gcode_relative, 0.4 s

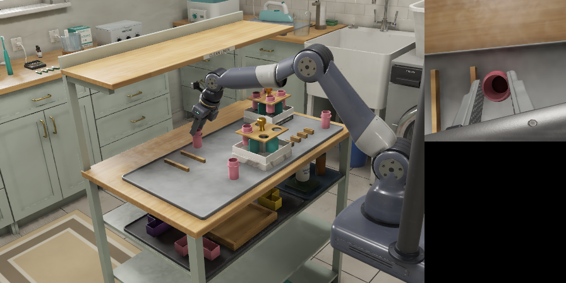R 730 136 96, 45 10 -89, 22 -97 0, 33. Base. Camera -414 1158 761, 65 -63 -42, -71 -70 -5

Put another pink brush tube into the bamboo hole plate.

G91 G1 X-45.0 Y-34.1 Z41.5 A0.0 B0.1 C-8.8 S26.9
